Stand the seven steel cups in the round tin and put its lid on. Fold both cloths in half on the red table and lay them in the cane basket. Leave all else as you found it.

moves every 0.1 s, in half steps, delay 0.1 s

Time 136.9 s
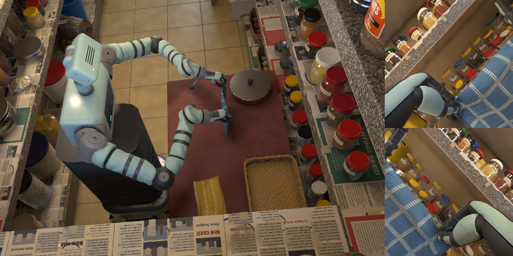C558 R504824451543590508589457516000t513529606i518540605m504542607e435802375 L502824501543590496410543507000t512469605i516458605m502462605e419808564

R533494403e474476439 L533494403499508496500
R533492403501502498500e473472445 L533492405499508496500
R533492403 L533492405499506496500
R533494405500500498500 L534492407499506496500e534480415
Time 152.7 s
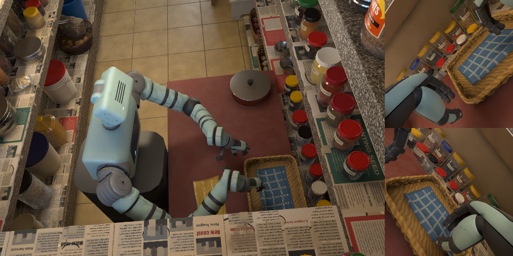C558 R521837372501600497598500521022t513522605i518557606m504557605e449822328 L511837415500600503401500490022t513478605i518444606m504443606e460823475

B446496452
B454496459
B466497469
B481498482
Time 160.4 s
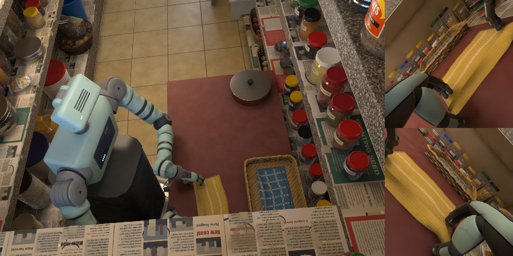C558 R470865346510599502598490515045t513510604i518568605m504568605e377835311 L462865395511599501401511498044t513489605i518433606m504432605e425840467

Rt500501500
hold
Rt501503500i500497500m500497500 Lt500496500i500503500m500503500
Rt500505500i500495500m500495500 Lt500494500i500505500m500505500
Ri500495500m500495500 Li500505500m500505500
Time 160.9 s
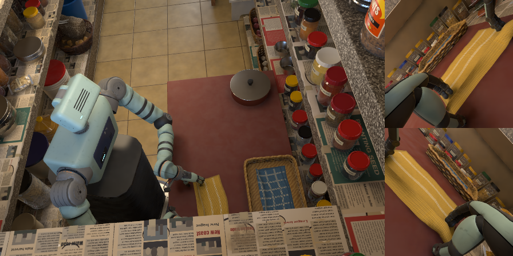C558 R470865346510599502598489516043t512511604i518567605m504566605e377835311 L462865395511599500401511498042t513489605i518434606m504433605e426839467

Ri500495500m500495500 Li500506500m500505500
Rt501505500i500494500m500495500 Lt500494500i500506500m500505500
Ri500494500m500495500 Li500506500m500505500
Ri500494500m500495500 Li500506500m500505500
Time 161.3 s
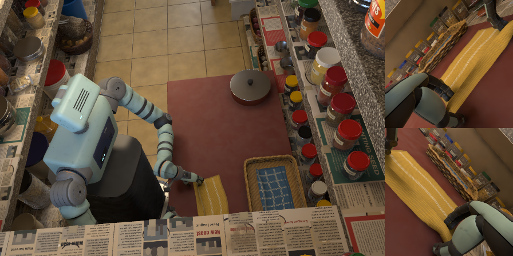C558 R470865346510599502598489516036t512512604i518560606m504560605e377835311 L462865395511599500401511498032t513486605i518441606m504440605e426839467

Rt500505500i500494500m500495500 Lt500494500i500506500m500505500
Rt500506500i500494500m500495500 Lt500493500i500506500m500505500
Ri500494500m500494500 Lt500493499i500506500m500505500
Rt500506500i500494500m500494500 Lt500492499i500507500m500505500
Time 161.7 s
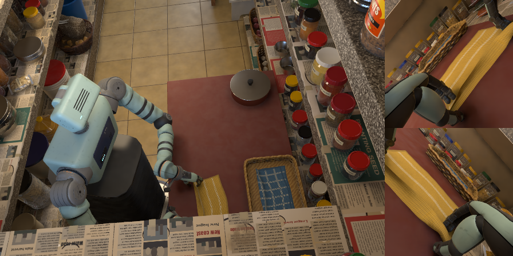C558 R470865346510599502598489516027t512514605i518553606m504554606e377835311 L462865395511599500401511498022t513481605i518448606m504446605e426839467

Rt500507500i500494500m500494500 Lt500492500i500507500m500505500
Rt500507500i500494500m500494500 Lt500495500i500507500m500505500
Rt500508500i500493500m500494500 Lt500495500i500507499m500505500
Rt500509499i500493499m500494499 Lt500493500i500507498m500505500
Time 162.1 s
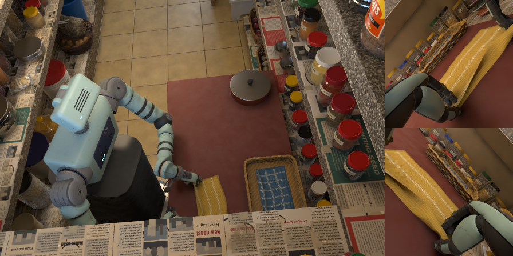C558 R470865346510599502598490516017t512517605i518546606m504547606e377835311 L462866395511599500401511498008t513474605i518455606m504451606e426839468

Rt500509499i500493498m500494499 L499498502i500506498m500506500
Rt500509499m500494499 Lt500493499m500506499
Rm500495500 Lt500491499m500506500
Rt500507500 Lt500495499i499501500
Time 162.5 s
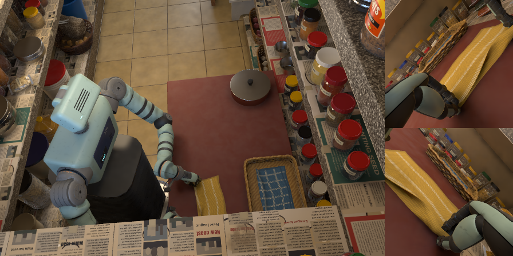C558 R470866346511599502598489516003t512525605i518539604m504541605e377835311 L462865395511599500401511498001t513471606i519460605m504456606e426839468

Rt500507500m500499500 Lt501488496i498504498m500504497
Rt500508500 Lt502480493i498509496m500508496
Rt500505499i500501500m500499499 Lt503475490i498513494m500510495
Rt501512496i499496499m500495498 Lm501510495
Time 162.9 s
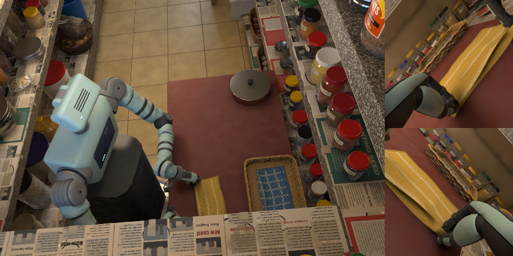C558 R470865346511599502598489516001t513527606i518540605m503541606e377835311 L462865395511599500401511498000t512468605i517464603m503456606e426839468

Rt502519493i499491496m501492496 Lt504478491
Rt502523491i498487495m501491496
hold
R498498500
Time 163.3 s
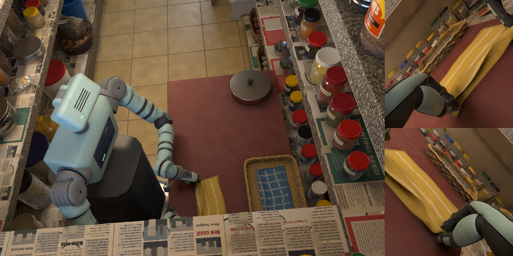C558 R470866346511599502598489516000t514529605i519540605m505539606e377835311 L462865395511599501401511498000t511465604i517465603m504455607e426839468

hold
Rt501523491
R500494502 L498496500t504480492
R505476503t501522492i497489495 L504478501t504481492i499507496
R513454503501500498500i497490495 L515456500500500498500
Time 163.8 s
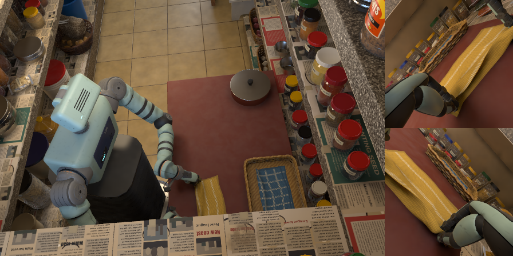C558 R471865346511599502598489516000t514528605i520540605m505539606e377835311 L462865395511599501401511498000t510465604i517465603m505455607e426839468

R528440505500500494500m499493496 L528442505499500494500
R541436508502500491500t502521492 L539438508499500490500t504482493m499511495e529478499
R548440510501500489500 L548442510501500487500e536470503
R551446512503500487500 L551446512501500487500e534468506
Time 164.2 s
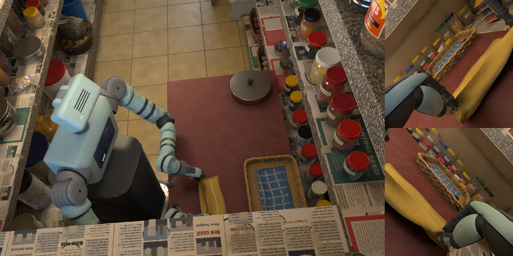C558 R478853347515599503598484515000t512528605i515540604m504538605e383832310 L470853396516599500401516498000t509465604i517464603m503455607e429837466

R544452511503500487500 L544454509499500488500e531470507
R533462508501500489500 L533464508499498490500i500507497e524476506
R517478504 L518478506e516486504
L505490503500500498500e507494502
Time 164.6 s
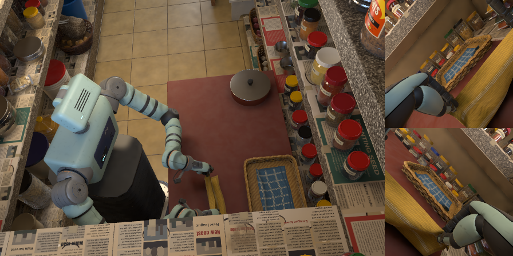C558 R487844349523597504596477515000t512528605i515540604m504538605e391829312 L479844398523597501403523497000t508464604i516464603m502456607e435831467

R499496502
L496498501
hold
hold
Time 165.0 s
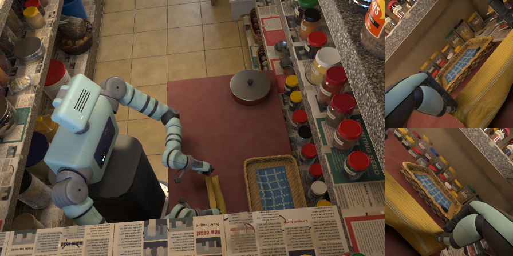C558 R488844349523597504596476515000t512528605i515540604m504538605e392829313 L479844398524597500403524497000t508464604i515464603m501456607e436831467

hold
L499500502
hold
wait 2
R504476499500504494500 L512474499500508494500
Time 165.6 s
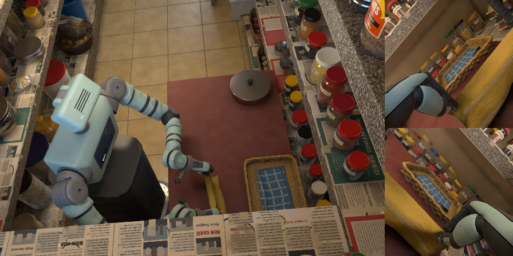C558 R488844349523597504596476515000t512528605i515540604m504538605e392829313 L479844398524597500403524497000t508464604i515464603m501456607e436831468

R513452495501508487500 L528452497499514488500
R520436491499512482500 L544438495497520482500
R526432487499518480500 L556432492497524480500
R528436482501522481500 L566434485497528482500e551422530
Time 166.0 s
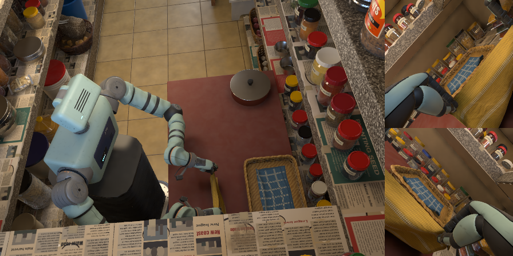C558 R491836347532595503594468510000t512528605i515540604m504538605e393828313 L486836396531595497405531506000t508464604i515464603m501456607e441824471

R529444476500524484500 L573442477497532482500e546420527
R530458472498526486500 L577456470497534486500e536430518
R529468470499528488500 L578468465496534491500e527440508
R524480473500524492500 L565476471496530493500e517452502
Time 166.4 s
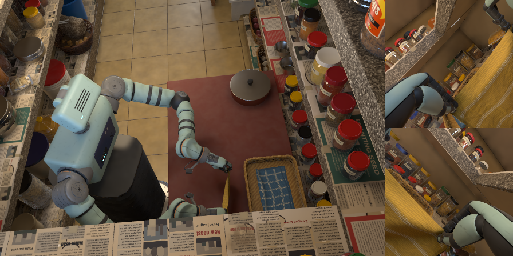C558 R498824342543590496590457493000t513528605i515540604m504538605e398827316 L502825391541590488414543527000t508464604i515464603m501456607e451808475

R516486483499516494500 L546482480496524493500
R506490492497508497500 L524490490497514497500
R500496498500504498500
R498496500
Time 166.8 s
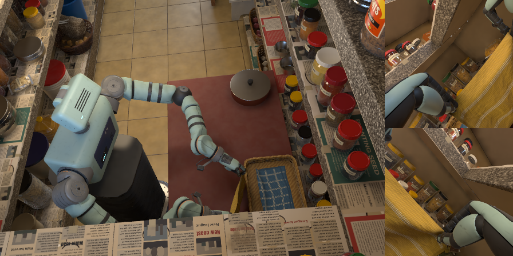C558 R502821337546588490587453482000t513528605i515540604m504538605e401826319 L513821385542588479421547540000t508464604i515465603m501456607e453801475

hold
hold
hold
B503500503
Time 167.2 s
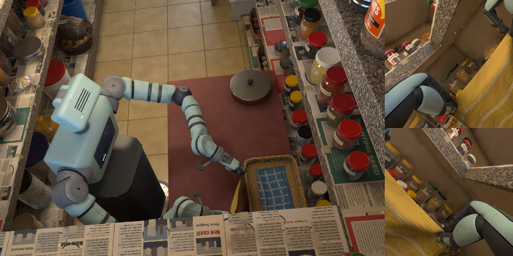C558 R502821337546588490586453481000t513528605i515540604m504538605e401827319 L513821385541588478421547540000t508464604i515465603m501456607e453801475

B513502511
L500498502 B526504523
B538507534
B547509542
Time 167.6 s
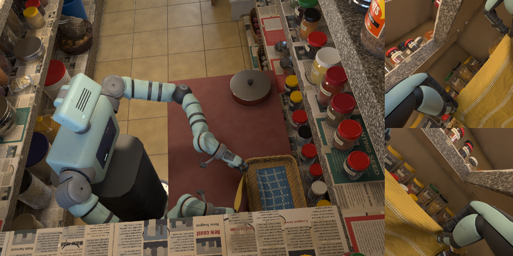C558 R509820342547588492586452485000t513528605i515540604m504538605e410826321 L518820390543588480420547537000t508464604i515465603m501456607e457801478

B552510546
B552509547
B548509544
B541508538
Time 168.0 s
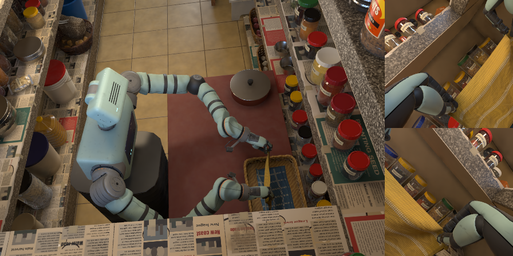C558 R543822364547588498588453496000t513528605i515540604m504538605e445827329 L545822414544589486415546526000t508464604i515465603m501456607e470801492

B530505528
B517503516
hold
L489492497501500498500
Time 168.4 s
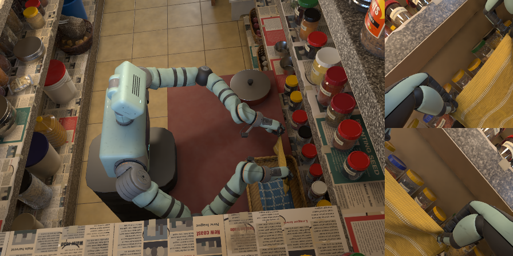C558 R561822381547588502588453504000t513528605i515540604m504538605e466827337 L559822431545589489413546519000t508464604i515465603m501456607e477801502

hold
hold
hold
hold
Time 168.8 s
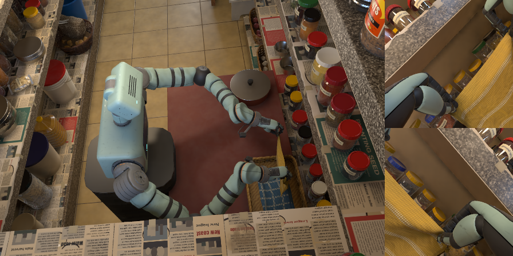C558 R559821381547588502588452504000t513528605i515540604m504538605e466827337 L556821430546588490414547519000t508464604i515465603m501456607e477801502

hold
hold
hold
hold
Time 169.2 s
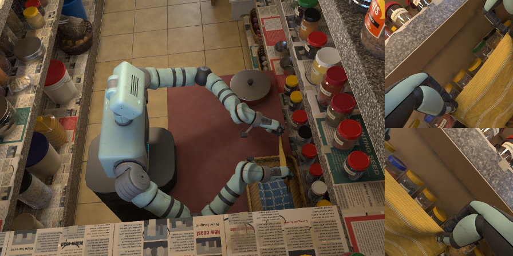C558 R560821381547588502588453504000t513528605i515540604m504538605e466827337 L558821430546588490414547519000t508464604i515465603m501456607e477801502

hold
hold
hold
hold
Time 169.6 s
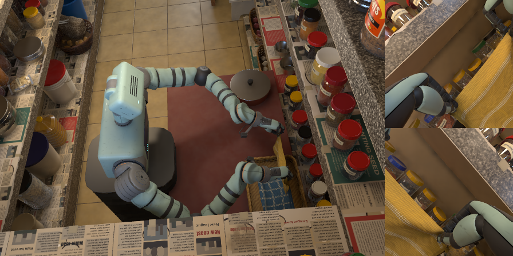C558 R560821381547588502588453504000t513528605i515540604m504538605e466827337 L557821430546588490414547519000t508464604i515465603m501456607e477801502

hold
hold
hold
hold
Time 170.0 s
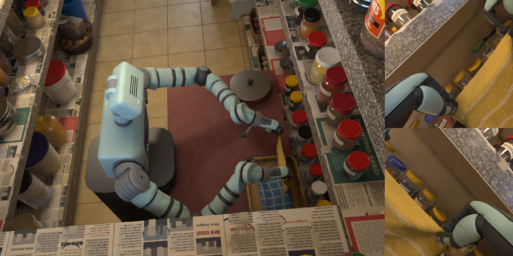C558 R559821381547588502588453504000t513528605i515540604m504538605e466827337 L557821430546588490414547519000t508464604i515465603m501456607e477801502

hold
hold
R506496476 L506496476
R518496448500500498500 L518496448500500498500
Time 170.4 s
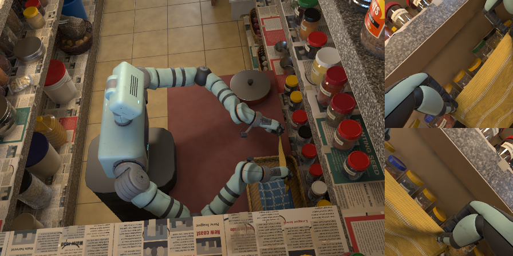C558 R560821381547588502588453504000t513528605i515540604m504538605e466827337 L557821430546588490414547519000t508464604i515465603m501456607e477801502

R526498425501500496500 L527496427499500496500
R530502416501500496500 L528500416499500496500
R530516422 L527516421499500496500
R525534436500500498500 L525536436
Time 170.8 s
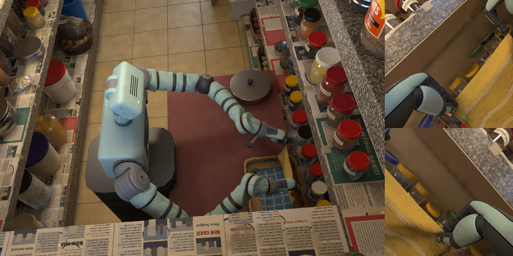C558 R565822366549587502587451504000t513528605i515540604m504538605e464823329 L563822416547588489414548519000t508464604i515465603m501456607e480800487

R513554464 L514556465e496508443
R497568488 L498568490500500500500e491520471
R476566502499500504500 L475566500501500504500e488530493
R457556501499500511500 L457558501502500508500
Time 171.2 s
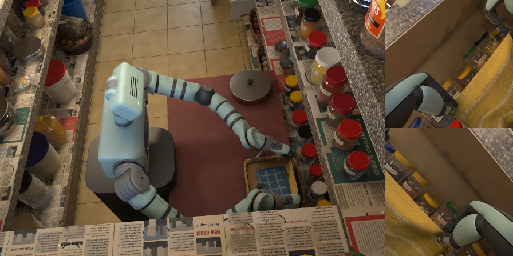C558 R569834357549587502587451504000t513528605i515540604m504538605e460825326 L567834406548587490415549519000t508464604i515465603m501456607e479802475

R446550499499500513500 L446548499503500512500
R446546497499500513500 L444544498502500514500
R446544497499500513500 L444546498502500514500
R446544499499500513500 L446546499503500512500
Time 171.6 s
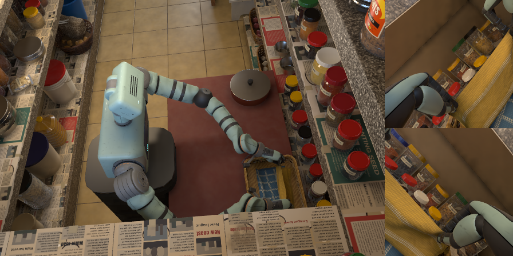C558 R558846356542591502591458504000t513528605i515540604m504538605e452830324 L556846406541591491411542519000t508464604i515465603m501456607e476810477

R444542500499500513500 L444542500503500512500e486526510
R444538500501500510500 L444540500503500512500e486524510
R450530498500500508500 L448532499502500508500e486524508
R458524498500500506500 L458522498501500506500
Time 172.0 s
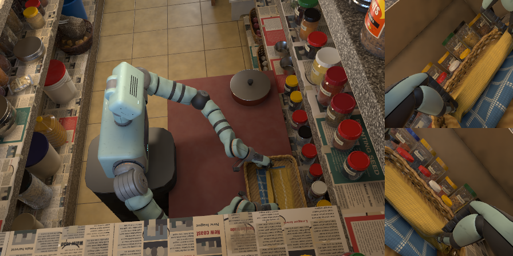C558 R546856356534594502594466504000t513528605i515540604m504538605e443835321 L544856406533594493408533520000t508464604i515465603m501456607e473817480

R475512500 L475512500
hold
L499498502
hold
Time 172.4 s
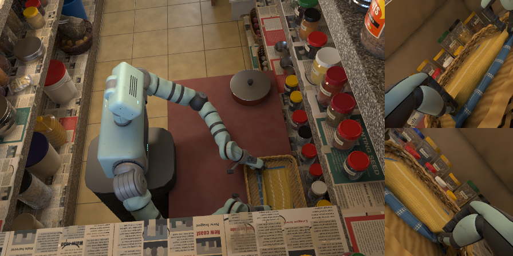C558 R541860355532595502595468504000t513528605i515540604m504538605e439836320 L538860405530595494407531520000t508464604i515465603m501456607e471820480

hold
hold
L499494502
hold
hold
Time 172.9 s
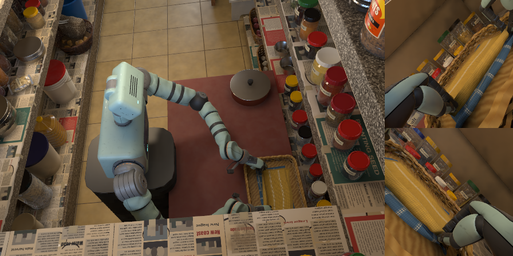C558 R541860355531595502595469504000t513528605i515540604m504538605e439836320 L539860405530595494407531520000t508464604i515465603m501456607e471820480

hold
Lt504503499i500496501m501496500
hold
Lt504504500m501496500
Lt503507501i501496502m501496500
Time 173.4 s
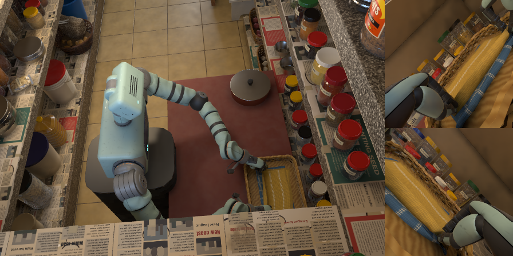C558 R541860355531595502595469504000t513528605i515540604m504538605e439836320 L539860405530595494407531520000t508467603i516465603m502453607e471820480

Lt503509501i501496502m501496500
Lt502509501m501496500
Li500496501m501496499
Li500496501m500496499
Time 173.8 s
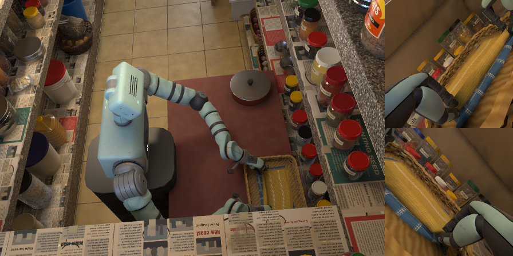C558 R541860355531595502595469504000t513528605i515540604m504538605e439836320 L539860405530595494407531520008t510476605i517461604m503449607e471820480

Lm500496499
Li500496501m500496499
Li500496501m500496499
Li500496501m500496500
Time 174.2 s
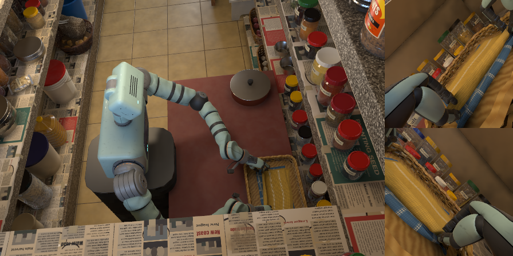C558 R541860355531595502595469504000t513528605i515540604m504538605e439836320 L539860405530595494407531520014t510478605i517457605m504444606e471820480

Li500496501m500495500
Rt499504498i502500500m500504500 Li500496500m500494500
Rt498494499i501504501 Li501496501m500494500
Ri501504501m500504500 Li501496500m500494500
